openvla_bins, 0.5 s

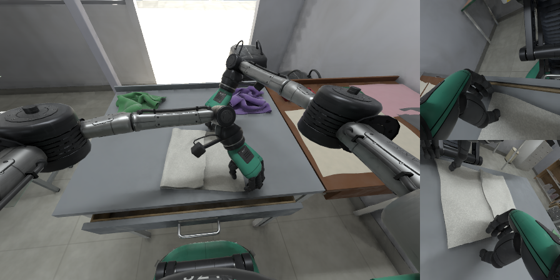R 37 -62 598, 2 61 79, -67 60 -44, 35, tips 15 22 124, 21 72 126, 4 72 126, -13 72 121, -27 74 109. L 96 128 462, 1 65 76, -73 -52 46, 35, tips 15 -22 124, 21 -72 126, 4 -72 125, -12 -72 121, -28 -74 110. Base. Head -5 42. Camera 1264, 1 -63 -78

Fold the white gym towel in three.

163 149 123 119 123 134 92 128 128 128 128 128 128 128 128 128 128 128 128 128 128 128 128 128 128 128 128 128 93 128 128 128 128 128 128 128 128 128 128 128 128 128 128 128 128 128 128 128 128
